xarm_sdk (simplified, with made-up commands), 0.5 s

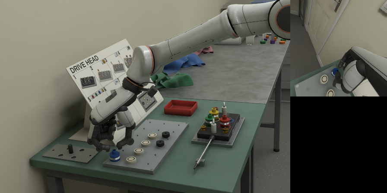R 717 -145 45, 0 -1 -100, 95 31 0, 6, tips 24 47 154, 25 87 157, 9 62 105, -14 57 94, -31 55 84. Base. Camera 444 875 599, 15 -93 -35, -99 -12 -9
arm.set_servo_cartesian([716.8, -144.9, 44.6, -179.8, 0.3, 107.8])
arm.set_gripper_position(40)
arm.move_thumb(24.2, 46.8, 154.5)
arm.move_index(25.3, 86.6, 156.7)
arm.move_middle(9.2, 62.3, 104.9)
arm.move_ring(-14.3, 57.0, 93.8)
arm.move_little(-30.5, 55.2, 84.2)
base.move(0.0, 0.0, 0.0)

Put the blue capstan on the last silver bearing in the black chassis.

arm.set_servo_cartesian([716.9, -144.3, 32.2, -179.9, 0.3, 107.8])
arm.set_gripper_position(30)
arm.move_thumb(24.3, 49.4, 154.5)
arm.move_index(25.3, 83.9, 156.4)
arm.move_middle(9.2, 62.4, 105.2)
arm.move_ring(-14.4, 57.0, 94.0)
arm.move_little(-30.1, 55.5, 83.9)
base.move(-0.1, -0.1, 0.0)
